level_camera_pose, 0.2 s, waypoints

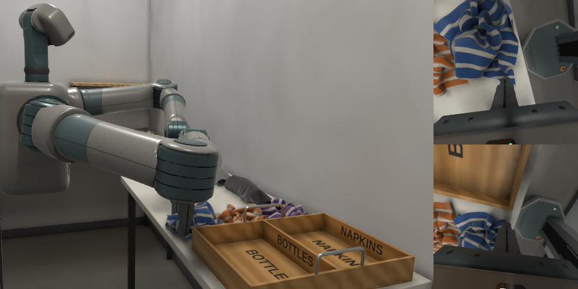R -74 415 1091, -8 97 21, -88 2 -47, 2. L -115 428 1284, 1 100 0, -97 1 -24, 2. Base. Camera 445, 1 16 99, 100 -4 0
R481604523492597521412502453002 L471607571501600500403501476002 B500500500

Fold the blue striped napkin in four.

R483597524497599514410503456000 L470601571502600501404502471000
